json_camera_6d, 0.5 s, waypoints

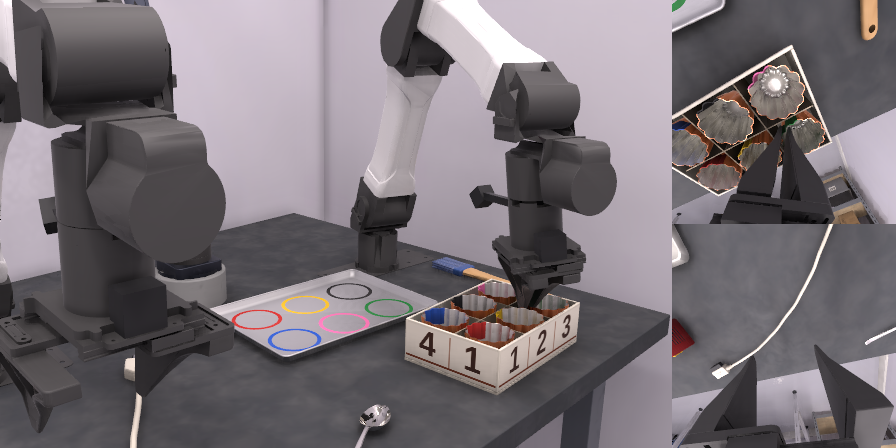R -176 124 532, -3 96 28, 75 -16 64, 75. L 228 94 891, 12 95 29, 98 -15 9, 7. Camera 386, 0 -96 -27
{"right": {"position": [-0.176, 0.124, 0.532], "rotation": [-0.658, -0.234, 0.716, 0.753, -0.165, 0.637], "gripper": 0.075}, "left": {"position": [0.228, 0.094, 0.891], "rotation": [-0.128, -0.275, 0.953, 0.984, -0.153, 0.088], "gripper": 0.007}}

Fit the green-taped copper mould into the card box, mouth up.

{"right": {"position": [-0.176, 0.124, 0.532], "rotation": [-0.658, -0.234, 0.716, 0.752, -0.165, 0.638], "gripper": 0.075}, "left": {"position": [0.224, 0.047, 0.890], "rotation": [-0.114, -0.235, 0.965, 0.986, -0.148, 0.080], "gripper": 0.034}}
